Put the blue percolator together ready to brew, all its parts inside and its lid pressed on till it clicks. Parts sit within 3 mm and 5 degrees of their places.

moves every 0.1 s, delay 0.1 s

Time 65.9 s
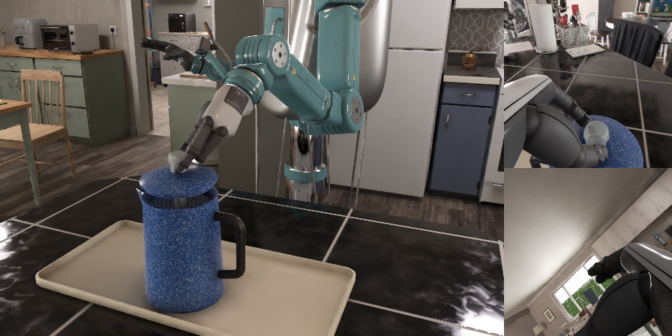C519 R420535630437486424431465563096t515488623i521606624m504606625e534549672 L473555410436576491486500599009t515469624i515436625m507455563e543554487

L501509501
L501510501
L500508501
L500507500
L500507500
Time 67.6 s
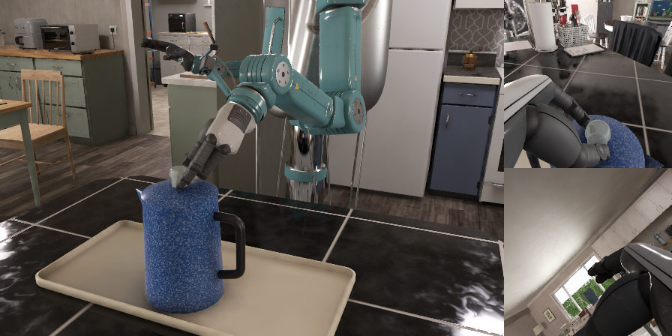C519 R420535631437486424431465563096t515488623i521606624m504606625e534549672 L473561411434574490486501599009t517470624i516436625m507455563e545555491

L499499499
L499496500t500485495
L499496500
hold
hold
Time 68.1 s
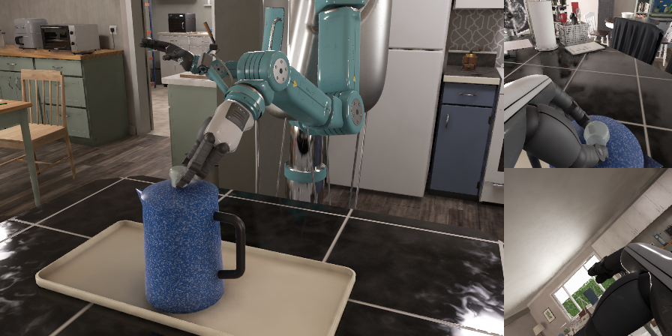C519 R420535630437486424431464563096t515488623i521606624m504606625e534549672 L473561410435576491486500599009t515470624i515436625m507455563e544555491

Lt502489497i502510497
L500498500t501496499i501504499
Lt500501500i500499500
Lt500501500i500499500
L500499500t501502500i500499500
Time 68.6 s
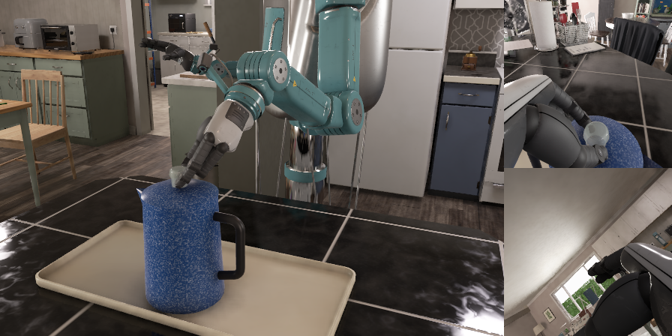C519 R420535630437486424431464563096t515488623i521606624m504606625e534549672 L473560410435576490486500599010t514471624i515435625m507455563e544555490

Lt501502500i500499500
Lt501506500i500495500m500500502
Lt501513500i500487500m500501506
Lt501514500i500487500
Lt500509500i500492500m500500506
